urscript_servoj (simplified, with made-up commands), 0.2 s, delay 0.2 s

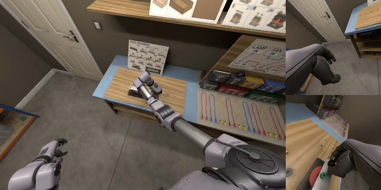R joints 40 -2 45 -28 -111 132, 531 -343 130, 0 0 -100, -70 -71 -1, 21, tips 14 27 124, 22 64 125, 5 63 124, -12 43 56, -28 40 51. L joints -9 36 122 26 -72 19, 441 390 207, 0 0 -100, -100 0 0, 44, tips 15 -18 124, 23 -76 126, 5 -76 125, -13 -76 122, -34 -77 109. Torso joints 797. Base. Head -29 62. Camera 216 -32 871, 41 -23 -88, -49 -87 0
right: servoj([0.7010, -0.0331, 0.7790, -0.4841, -1.9358, 2.3100])
right: rq_move(199)
right: set_thumb([0.014, 0.027, 0.124])
right: set_index([0.022, 0.064, 0.125])
right: set_middle([0.005, 0.063, 0.124])
right: set_ring([-0.012, 0.043, 0.056])
right: set_little([-0.028, 0.040, 0.051])
left: servoj([-0.1505, 0.6335, 2.1303, 0.4479, -1.2600, 0.3351])
left: rq_move(139)
left: set_thumb([0.015, -0.018, 0.124])
left: set_index([0.023, -0.076, 0.126])
left: set_middle([0.005, -0.076, 0.125])
left: set_ring([-0.013, -0.076, 0.122])
left: set_little([-0.034, -0.077, 0.109])
set_torso([0.797])
set_base([0.000, 0.000, 0.0000])
set_head([-0.5117, 1.0811])

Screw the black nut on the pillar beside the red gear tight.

right: servoj([0.4387, -0.0692, 1.2028, -0.7010, -1.6675, 1.5770])
right: rq_move(181)
right: set_thumb([0.014, 0.024, 0.124])
right: set_index([0.022, 0.069, 0.125])
right: set_middle([0.005, 0.068, 0.124])
right: set_ring([-0.012, 0.042, 0.059])
right: set_little([-0.028, 0.039, 0.053])
left: servoj([-0.1503, 0.6325, 2.1302, 0.4473, -1.2602, 0.3346])
left: rq_move(138)
left: set_thumb([0.014, -0.017, 0.124])
left: set_index([0.024, -0.076, 0.126])
left: set_ring([-0.014, -0.076, 0.122])
left: set_little([-0.035, -0.077, 0.109])
set_base([0.000, 0.000, 0.0001])
set_head([-0.5104, 1.0789])
